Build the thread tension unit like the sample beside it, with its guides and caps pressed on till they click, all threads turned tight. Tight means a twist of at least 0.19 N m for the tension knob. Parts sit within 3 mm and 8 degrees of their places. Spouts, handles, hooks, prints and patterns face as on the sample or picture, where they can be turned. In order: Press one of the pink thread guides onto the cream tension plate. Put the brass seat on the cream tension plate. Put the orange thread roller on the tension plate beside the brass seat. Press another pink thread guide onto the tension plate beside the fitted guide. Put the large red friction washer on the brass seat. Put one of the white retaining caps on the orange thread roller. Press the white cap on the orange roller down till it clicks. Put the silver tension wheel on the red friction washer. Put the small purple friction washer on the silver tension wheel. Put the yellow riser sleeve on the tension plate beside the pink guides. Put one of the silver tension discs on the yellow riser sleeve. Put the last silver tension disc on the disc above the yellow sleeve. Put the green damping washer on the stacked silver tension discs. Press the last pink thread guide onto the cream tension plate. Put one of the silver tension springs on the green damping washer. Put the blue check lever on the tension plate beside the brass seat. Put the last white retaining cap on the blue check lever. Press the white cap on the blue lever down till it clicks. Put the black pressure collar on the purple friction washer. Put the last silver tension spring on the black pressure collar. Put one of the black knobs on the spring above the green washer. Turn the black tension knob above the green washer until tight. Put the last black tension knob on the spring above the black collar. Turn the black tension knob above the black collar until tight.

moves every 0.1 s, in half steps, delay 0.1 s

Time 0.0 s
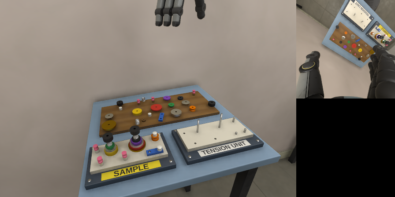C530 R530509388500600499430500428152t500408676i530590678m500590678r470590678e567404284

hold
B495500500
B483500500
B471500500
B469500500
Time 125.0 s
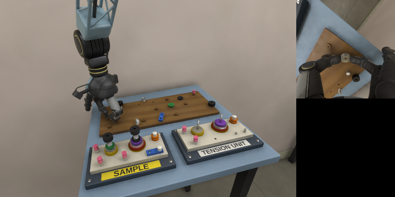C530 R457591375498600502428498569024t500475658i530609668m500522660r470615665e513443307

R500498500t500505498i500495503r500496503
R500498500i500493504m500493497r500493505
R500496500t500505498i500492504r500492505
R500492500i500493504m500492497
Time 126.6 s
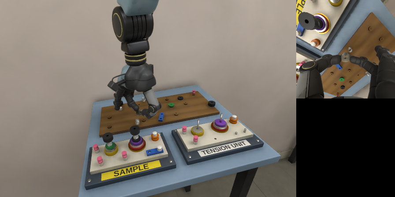C530 R492578360498600502427497569022t500476658i530595676m500521660r470595676e534422296

R598478461
R598478459
R596480458
R594482460
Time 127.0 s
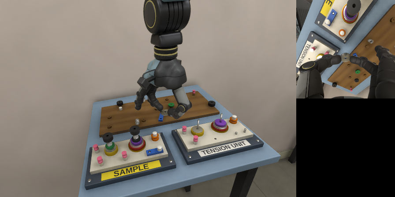C530 R513574352498600502427497569022t500476658i530595676m500521660r470595676e546414288

R590486464
R579494469
R562504475
R539512485
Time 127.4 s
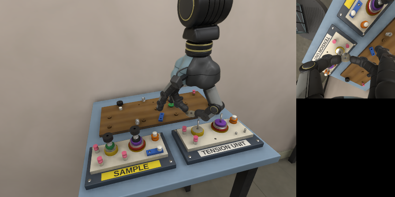C530 R530572345497600502427497569022t500476658i530595676m500521660r470595676e557408281

R519516492
R506512497
hold
hold
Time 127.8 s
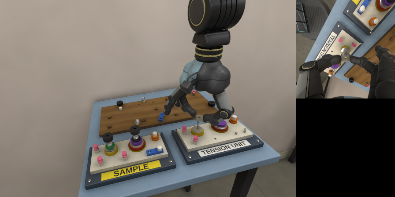C530 R534574343498600502427497569022t500476658i530595676m500521660r470595676e559408282

hold
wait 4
R498502500500502500500
R498504500
R498506500
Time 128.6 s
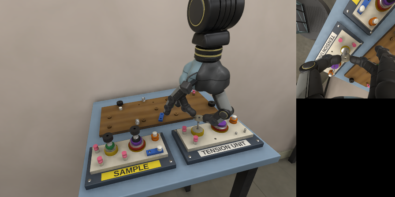C530 R534574343498600502428498569022t500476658i530595676m500521660r470595676e558408282

R500506500
R500506500
R500506500
R500506500
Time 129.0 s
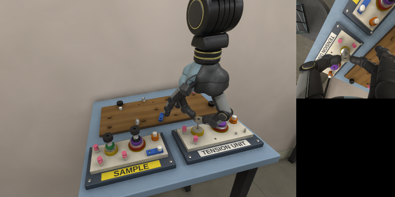C530 R534576343498600502428498569022t500476658i530595676m500521660r470595676e558409283

R500504500
R500502500
hold
hold
R500508500
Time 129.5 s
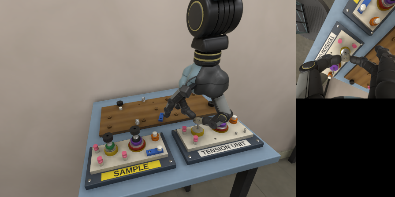C530 R534576343498600502428498569022t500476658i530595676m500521660r470595676e557409284

R500516500
R500526500
R500530500
R500526500
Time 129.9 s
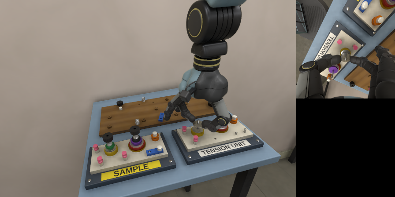C530 R534580343498600501428498569022t500476658i530595676m500521660r470595676e556410286

R500518500t500504498m500494497
R500508498t500501499m500498499
R500504500t500499500m500501500
hold
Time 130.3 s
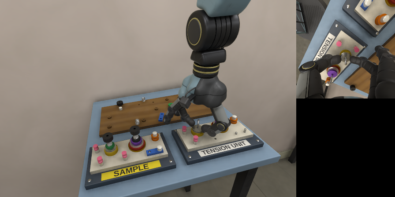C530 R534584343498600502428498569022t500476658i530595676m500521660r470595676e554412290

Rt500499500m500502500
Rt500498500
Rt500496500i500505497m500504500r500505497
Rt500497500i500517491r500516492
R500496500i500520488r500517491
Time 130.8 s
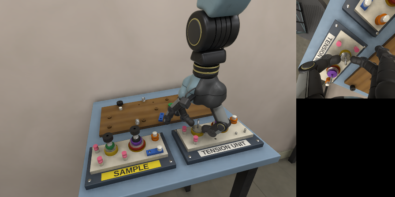C530 R534584343498600502428498569027t500474658i530596676m500524660r470595676e554412290

R500482500i500516490r500519488
R500464504500498500500t500502500i500515488m500499499r500517487
R494446518500496500500t500504499i500509493m500495498r500510492
R486446539500494500500t500502500i500507494m500498500r500507494
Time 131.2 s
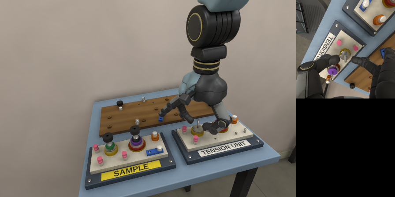C530 R534580343498600502428497569030t500472658i530618663m500526660r470618663e556411287

R476474572500488500500t500503499i500501499m500495498r500501499
R469506598500484500500t500499501i500501499m500501501r500501499
R466526609500482500500t500499501i500502498m500501501r500501499
R468530608500482500500
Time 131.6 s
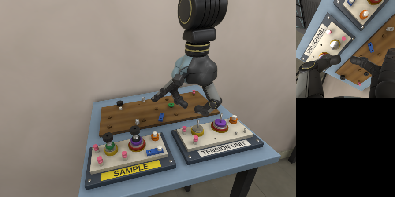C530 R529574356498600502422497563023t500475657i530622660m500522659r470623658e555412290

R469530604502482500500
R469530600502482500500
R474528586502484502500
R480526566502488502500
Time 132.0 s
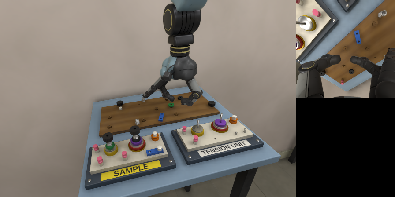C530 R522581378498600501415498552026t500474658i530622659m500523660r470624657e550423307

R486522543502492502500
R492516523502496500500
hold
hold
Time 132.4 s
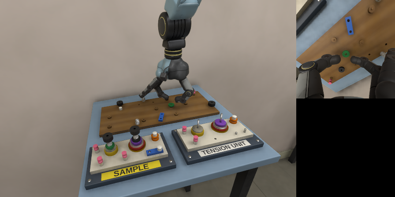C530 R519585388497600500412498547026t500474658i530622659m500523660r470624657e549430316

hold
R500500500
hold
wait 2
R498508498
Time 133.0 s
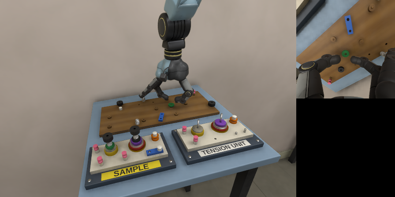C530 R519586389497600501412497547026t500474658i530622659m500523660r470624657e549430316

R496518496
R498522496
R500520498
R500516500
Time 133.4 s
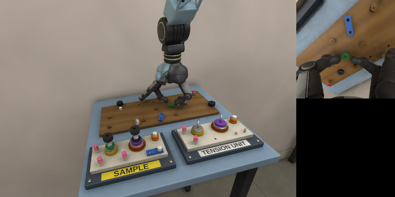C530 R519589388497600501412497547026t500474658i530622659m500523660r470624657e548431317

R500510500
R500504500
hold
Rt500502500m500498500
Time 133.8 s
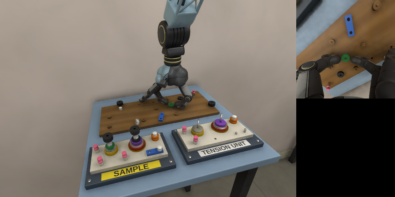C530 R519591388497600501412497547026t500474658i530622659m500523660r470624657e547432318

Rt500505500m500495500
Rt500505500m500495500
Rt500504500m500495500
Rt500499499i500502498m500499499
Rt500500499i500499500m500497498r500496504
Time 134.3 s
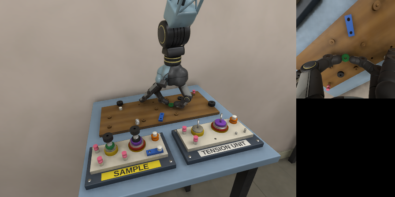C530 R519591388497600501412497547019t500478658i530622659m500520661r470624657e547432318

Ri500497502r500493506
Rt500502499i500497502m500497499r500493506
Ri500499500r500495504
Ri500502499r500494504
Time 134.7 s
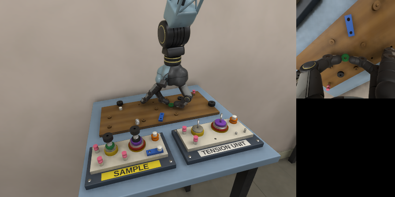C530 R519591388497600501412497547018t500477658i530615665m500519659r470619662e547432318

hold
Rt500502499m500497499r500495503
R500500500i500500499m500496499r500495504
R500498500t500503499i500499501r500495503
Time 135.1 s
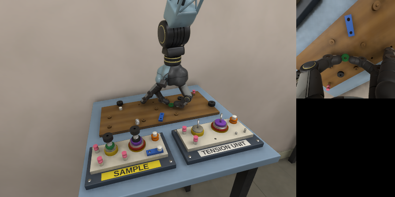C530 R519591388497600501412497547017t500478657i530616665m500518659r470612666e547432318

Ri500497502
R500496500t500504499i500494504m500495498r500497502
R500492500i500496503m500494498r500496502
R500488498t500505498i500494504m500493497r500494504
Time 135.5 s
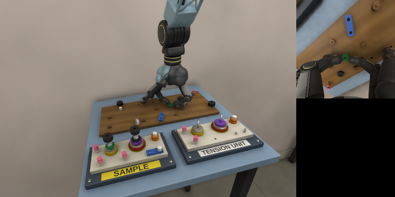C530 R519590388497600501412497547016t500478657i530612667m500517660r470607670e548432318

R503484492i500493504r500493504
R506480482500502500500i500495503m500492497r500493504
R514474461500506500500i500495503
R522468438500510500500i500495503r500496502
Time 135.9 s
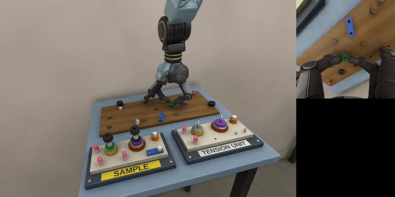C530 R519587386497600501412497547015t500479658i530605672m500517660r470600674e548429316

R527464418500510500500
R530462410500512500500
R530462406498512500500
R531464404498512500500i500499500m500492496r500498500
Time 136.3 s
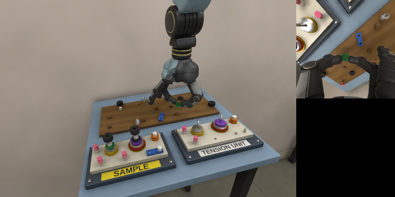C530 R524580371497600502416496554015t500479658i530601674m500517660r470597676e552419303

R530468406498512500500
R530472412498512500500i500498501r500499500
R525482426498510500500i500497501
R519494439498508498500
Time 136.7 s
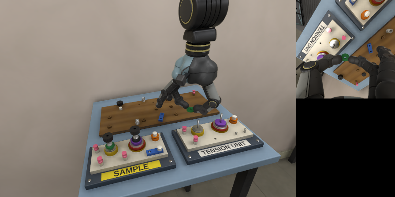C530 R531573352497600503421496561015t500479658i530599675m500517660r470595676e558410287

R512508461
R506514480498502500500i500498501
hold
R502504500
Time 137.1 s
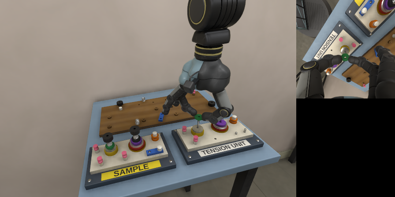C530 R534574343498600502423497564015t500479658i530596676m500517660r470595676e560408282

hold
hold
hold
hold
hold
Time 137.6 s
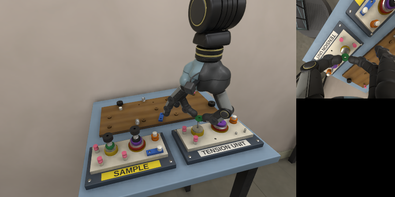C530 R534574343497600502423497564015t500479658i530595676m500517660r470595676e560408282

hold
R500502502
R498506502
R498506502
R500506500
R500504500
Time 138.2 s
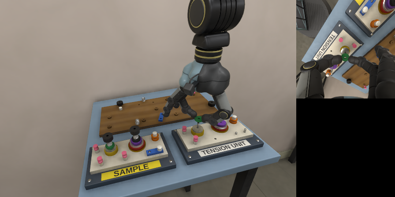C530 R534575343497600502423497564015t500479658i530595676m500517660r470595676e559409283

R500506500
R500506500
R500504500
R500502500
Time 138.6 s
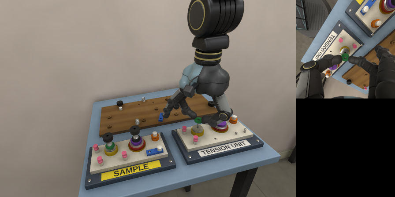C530 R534576343497600502423497564015t500479658i530595676m500517660r470595676e559409284

hold
hold
hold
R500512500
R500526500
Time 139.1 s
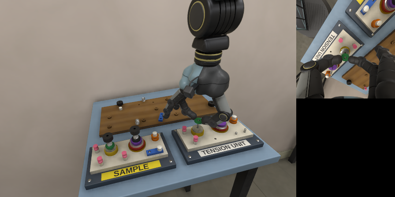C530 R534577343497600502423497564015t500479658i530595676m500517660r470595676e559409285

R500530500
R500524500t500504499m500494497
R502514500t500501500m500498499
R502508500t500499500m500501500
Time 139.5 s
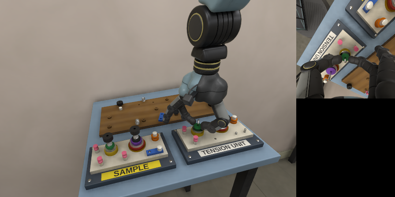C530 R534582343497600502423497564015t500479658i530595676m500517660r470595676e557411289

hold
Rt500498500m500502500
hold
Rt500497500i500507497m500504500r500507497
R500500500t500498500i500517491r500516491
Ri500518489r500517490
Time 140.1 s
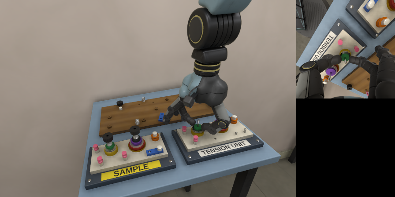C530 R534583343497600502423497564020t500477658i530596676m500520660r470596675e556412290

R500492500i500515490r500516490
R500480500i500513490r500513491
R501462508t500504500i500512490m500496500r500512491
R504446520500498500500t500505498i500506495m500492497r500506495
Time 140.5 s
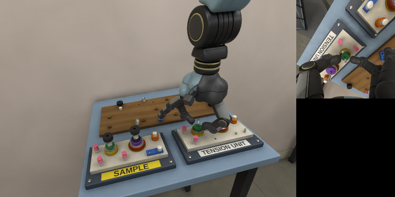C530 R534581343497600502423497564023t500475658i530616664m500522660r470617663e557411288

R510450547502496500500t500501500i500505496m500499500r500505496e510490481
R517474578500494500500t500500499m500498499r500502498e500508522
R519500600500492500500t500506497i500496503m500490495r500497503e497524556
R520512608500490500500t500500501i500499500m500500501r500500499e500532570
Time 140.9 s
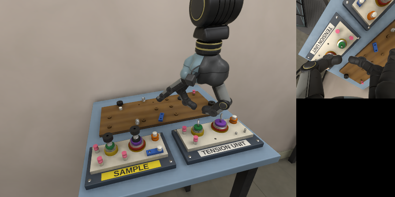C530 R536572352497600503421496562017t500478657i530625657m500518659r470625657e559409286

R521514604502490500500t500501500i500500499m500499500r500500499
R521514604502490500500t500499502i500503497m500506503r500502498
R521516606502490500500i500502499r500503497
R523516606502490502500r500503497
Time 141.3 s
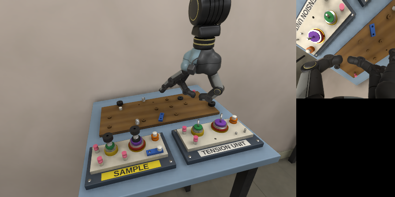C530 R540575374497600502417496556012t500480657i530623657m500515659r470620661e560417301

R521514602502492502500r500505496
R521514600502492500500
R518516592502492500500r500505496
R513516575502492500500r500504496
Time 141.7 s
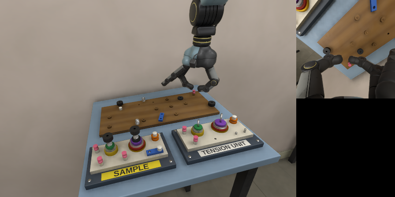C530 R544578396496600502414496550015t500480658i530625657m500518660r470622660e561426315

R511514555r500502498
R505512533504498500500
R503510516
R501504506
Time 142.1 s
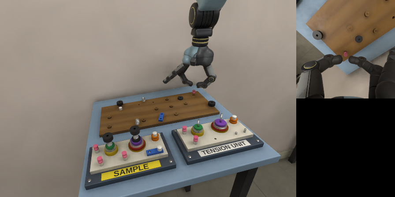C530 R546581408496600502412495547015t500480658i530625657m500518660r470625657e563432324

hold
hold
hold
R500500500
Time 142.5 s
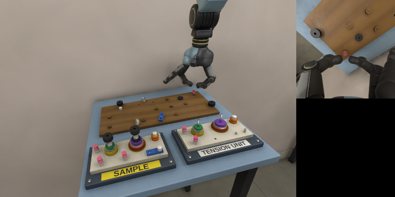C530 R546582409496600503412495547015t500480658i530625657m500518660r470625656e563433324

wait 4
R500508498
R498518498
R498524498
R500522500
